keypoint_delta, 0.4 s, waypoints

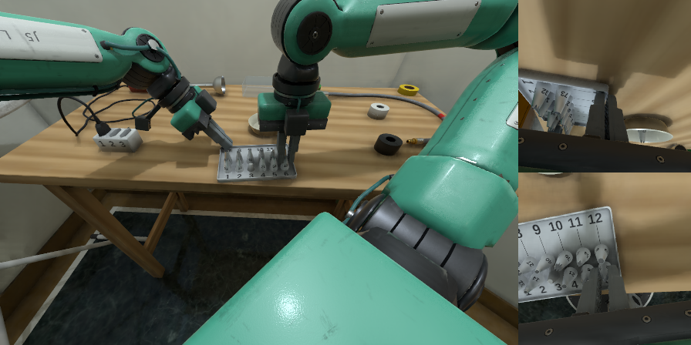R 54 249 298, 0 100 0, 100 0 7, 9. L -76 262 362, 57 82 4, -7 0 100, 2. Camera 284, 0 71 71, 100 0 0

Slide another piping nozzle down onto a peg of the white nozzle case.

R500488500504500501495500500 L500500500500500504500500496
